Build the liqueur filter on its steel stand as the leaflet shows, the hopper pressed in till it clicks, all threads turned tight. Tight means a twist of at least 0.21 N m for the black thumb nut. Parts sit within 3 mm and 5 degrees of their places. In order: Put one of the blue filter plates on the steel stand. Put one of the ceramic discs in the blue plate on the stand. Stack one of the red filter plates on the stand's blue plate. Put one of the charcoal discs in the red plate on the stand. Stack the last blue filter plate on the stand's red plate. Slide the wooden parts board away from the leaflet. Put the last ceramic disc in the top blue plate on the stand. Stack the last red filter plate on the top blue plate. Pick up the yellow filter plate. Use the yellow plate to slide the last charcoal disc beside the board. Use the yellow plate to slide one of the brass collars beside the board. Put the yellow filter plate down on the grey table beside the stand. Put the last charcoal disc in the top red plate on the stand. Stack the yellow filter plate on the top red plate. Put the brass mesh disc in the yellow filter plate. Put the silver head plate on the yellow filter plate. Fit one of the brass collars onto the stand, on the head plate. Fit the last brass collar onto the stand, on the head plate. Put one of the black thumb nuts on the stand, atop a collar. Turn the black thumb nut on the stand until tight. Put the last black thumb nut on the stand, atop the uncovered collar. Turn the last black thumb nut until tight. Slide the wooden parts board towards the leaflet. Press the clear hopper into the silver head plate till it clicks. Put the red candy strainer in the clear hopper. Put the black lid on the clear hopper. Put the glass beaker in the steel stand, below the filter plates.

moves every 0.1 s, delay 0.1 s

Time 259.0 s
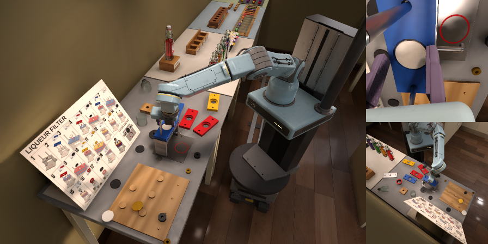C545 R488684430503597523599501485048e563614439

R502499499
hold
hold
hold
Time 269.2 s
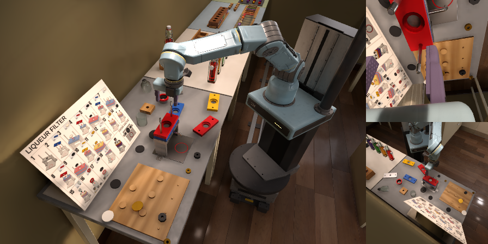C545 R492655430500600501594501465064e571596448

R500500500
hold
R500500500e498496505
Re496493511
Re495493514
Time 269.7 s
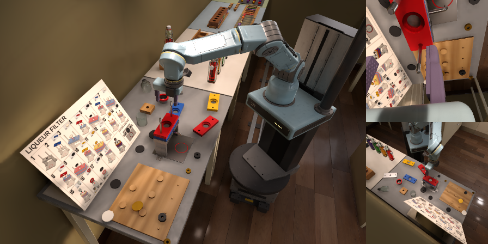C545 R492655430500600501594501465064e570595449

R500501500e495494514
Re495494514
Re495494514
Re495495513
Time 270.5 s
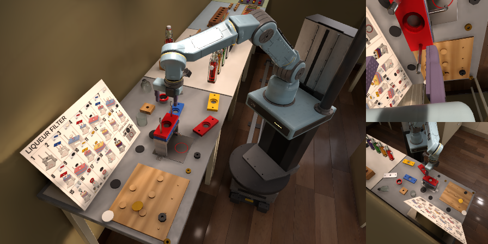C545 R492655430500600501594501465064e566591460

Re493498513
Re493499513
Re494499512
hold
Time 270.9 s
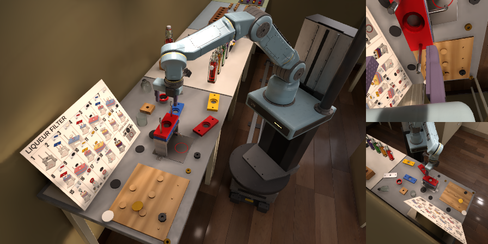C545 R491655430500600501594501465064e563590466

hold
hold
R495502499498507501500
R489505499496515501500
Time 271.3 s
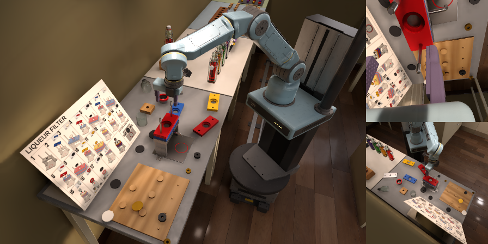C545 R492655430500600501594501465064e562590468

R482508500494525501500
R476510499491533501500
R474511499490536500500
R474512499489538499500
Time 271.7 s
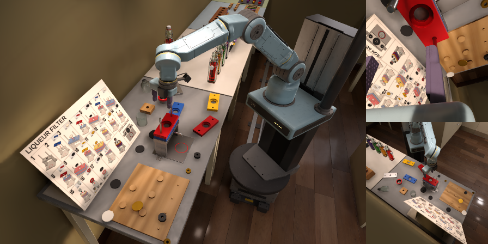C545 R484658429497600493576497435064e558594468

R474513499489538498500
R475513499488537497500
R475514499488537496500
R476514499487537494500
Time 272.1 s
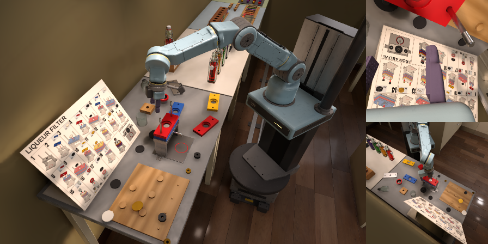C545 R473663428493597479529482406064e552601468

R477515498487536493500
R477516499487535492500
R478518499486535490500
R479518499486535489500
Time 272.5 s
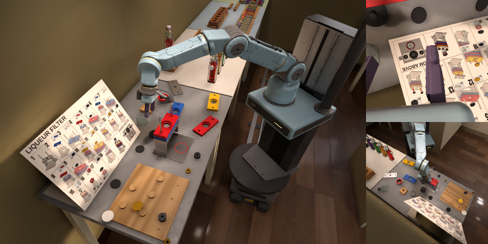C545 R463669428488593466475464410064e546610469

R480519499486534488500
R481521499485534487487
R483523499484533486500
R485523499484532484500
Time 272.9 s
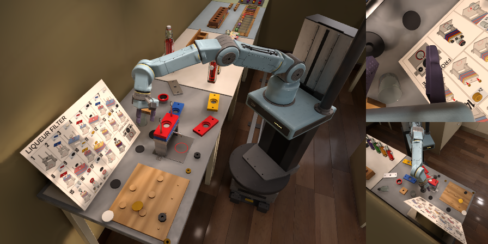C545 R454678427485587453428458445061e540620471

R488523499484531483500
R490524499484530483500
R493526498483530481500
R495525499484527482500
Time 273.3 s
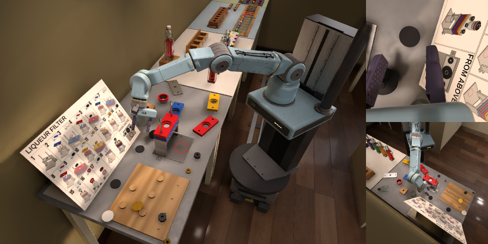C545 R449687427482580443405470489051e536629474

R497521500487521485500
R499513499491514489500
R500506499495507494500
hold
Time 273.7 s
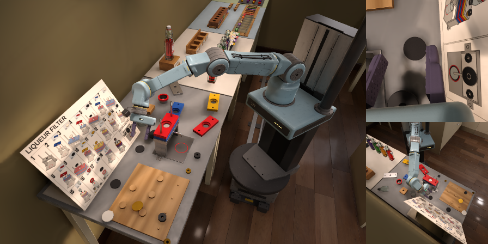C545 R447696426479572434404496527051e534634475

hold
hold
R500506497
R500513494
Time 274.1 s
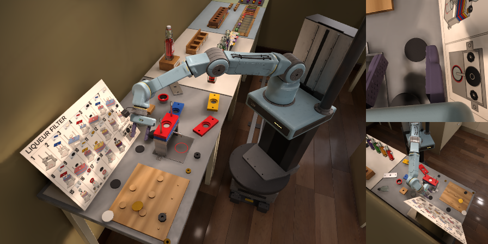C545 R447697426479571433405500531051e533635476

R500523492
R500528492
R500525495
R500517497500500500486
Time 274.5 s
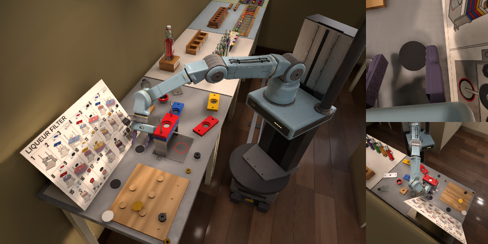C545 R447706423479571433405500530051e532642474

R500507500
R500502500
hold
R500498500
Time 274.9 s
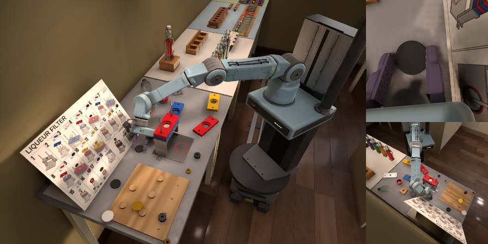C545 R447710423479571433405500531040e532645474

R500490500
R500479500500500500496
R500465500
R500455500501499502500
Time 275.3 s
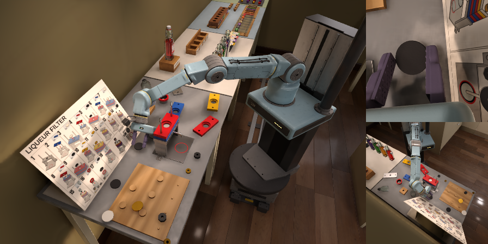C545 R447704423479571433405500531040e532642474

R500456500505492510500
R500465501511484519500
R498471501515479524500
R498471501517476526500
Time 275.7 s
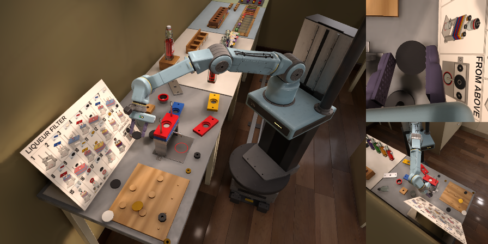C545 R447689423476573436403484519040e536629473

R499473501517475526500
R499472501518475525500
R499471501519475524500
R499472501520475522500
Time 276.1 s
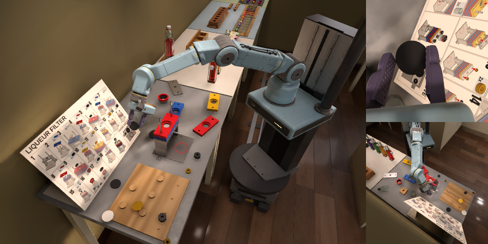C545 R446675423467577446422445470040e540620472

R499472502521474522500
R500472501521473521500
R500473501521474520500
R501472502522474519500
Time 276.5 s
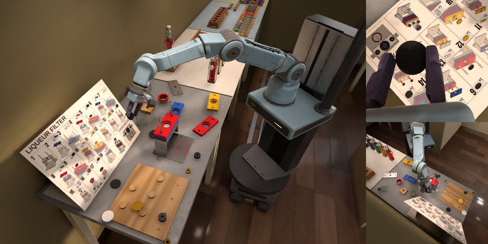C545 R446664424461580454456440433040e543613470

R503471502523473518500
R505472502524473517500
R508473502525473516500
R510475503524474514500
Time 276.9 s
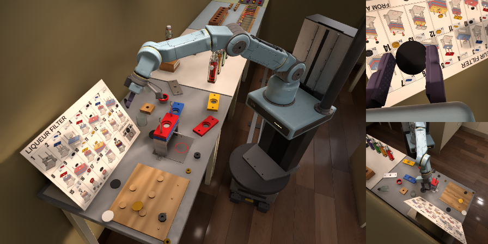C545 R448650425453582466510467406040e548607469

R513476504525472514500
R517480505525473512500
R521483505526473511500
R523488505527473510500
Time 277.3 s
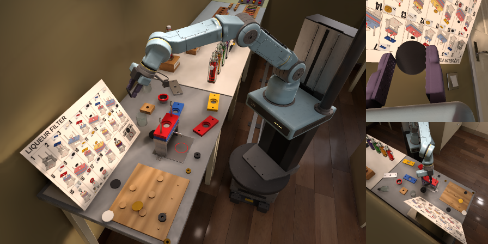C545 R454641427448582477551509414040e555597468

R526493506527473509500
R527497506527473508500
R528501506528473507500
R526506506529474506500
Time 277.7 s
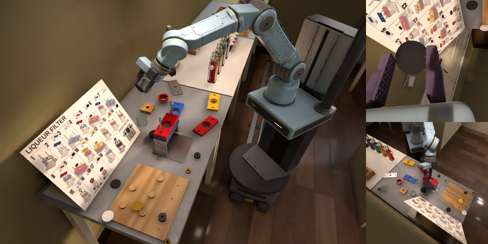C545 R465638430443581488575546453040e566585469

R524510506529474505500
R523513506529474504500
R521517505530474502500
R517520504530475501500
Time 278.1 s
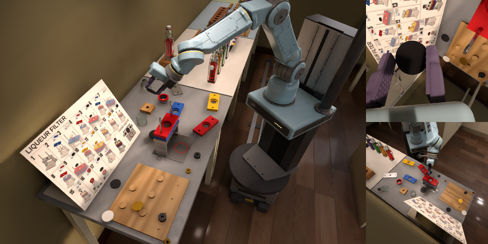C545 R475642432439579499579561502040e576579467

R513525504531474500500
R511526504531475499500
R508527503531475498500
R506526502530476497500
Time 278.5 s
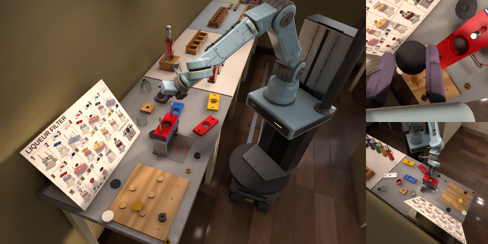C545 R481652434436576511567548557040e579579462

R504527502530477496500
R502526502529479495500
R501523502521485496500
R500518501511492498500
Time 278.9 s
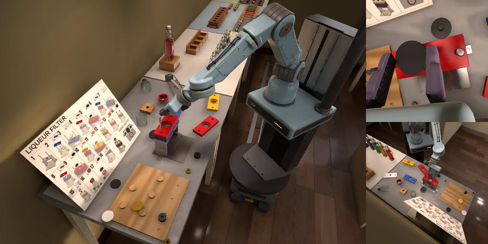C545 R483664435434572522541510591040e578584455

R500510500504496499500
R500503500501499500500
hold
hold
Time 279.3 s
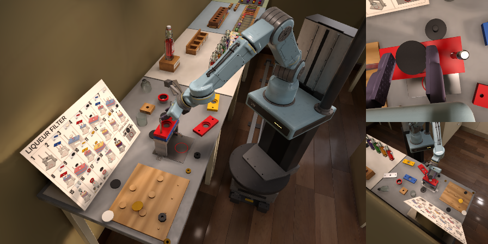C545 R483669435433571524534500594040e577587453

R500506499
R501512499e500506493
R502519499500500499500e498509490
R502522499
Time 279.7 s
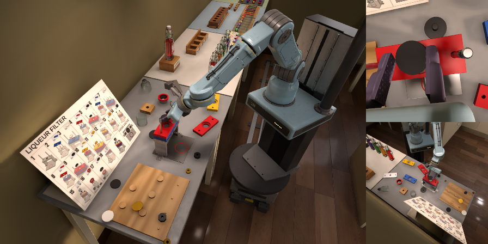C545 R483672435434571524534500594040e577588451

R501519500500500499500
R501512500500500499510
R501505500500500500508
hold
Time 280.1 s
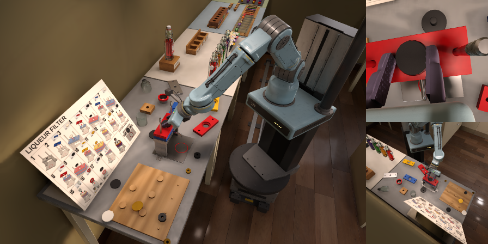C545 R484679435435572525534499594040e575592448

hold
hold
R500499501
R501499502
hold
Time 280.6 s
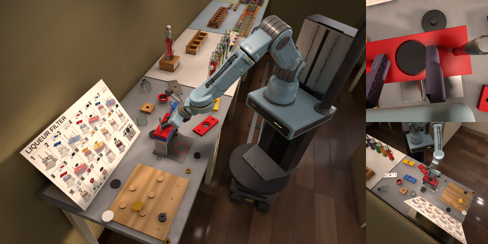C545 R484679435434571524534499594048e575592448

hold
hold
R501490500
R504479500
R517472500
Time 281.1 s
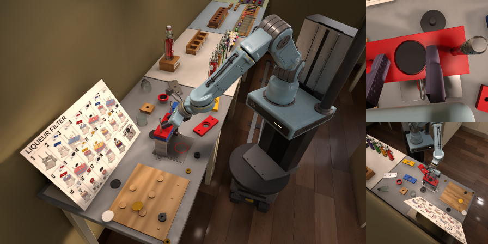C545 R484679435434571525534499594048e576591449

R532473501498501499500
R540488512490509497500
R540506526482517495500
R534519535479523493500
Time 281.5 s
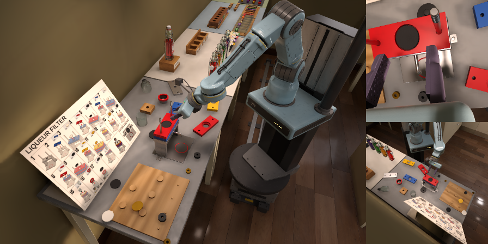C545 R496668437437574523539504592048e585580455

R528525538478526491500
R519527541479527490500
R511527543480528490519
R505527544482529490500
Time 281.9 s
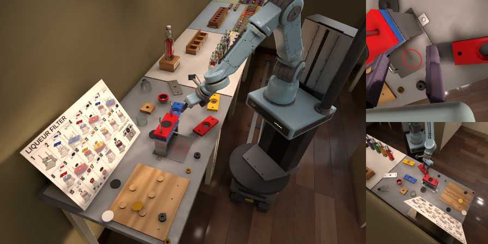C545 R507676451452586518566522572048e584575466

R501526543484528489500
R497525544485529489500
R494523544487530489500
R491524544489531487500
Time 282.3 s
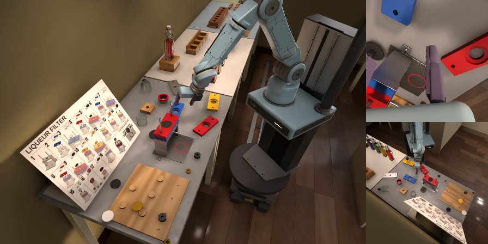C545 R508689472475596510594522525067e571577482

R489523543490530487500
R490518535493525489500
R493512525495518492500
R497506512498509496500
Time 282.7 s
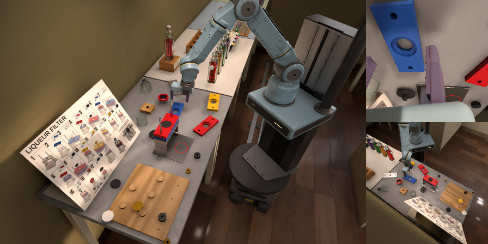C545 R504698490496600502598504480067e558585498

hold
hold
R500500499500500500500
hold
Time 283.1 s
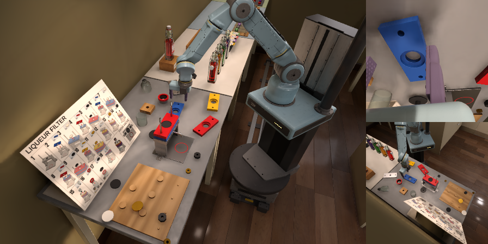C545 R503699493500600500596500472067e556587500

R498502495
R495505489
R491511480
R488516474
